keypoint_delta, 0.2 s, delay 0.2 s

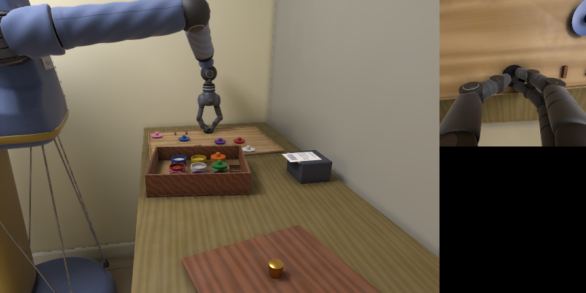R -49 439 1505, 0 100 0, -100 0 -6, 6, tips 0 -15 176, 15 14 177, -15 13 177. Base. Camera 475, 0 34 94, 100 -1 0

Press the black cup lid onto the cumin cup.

R501495500493500499505500500t500506498i500496499m500495498 B500500500
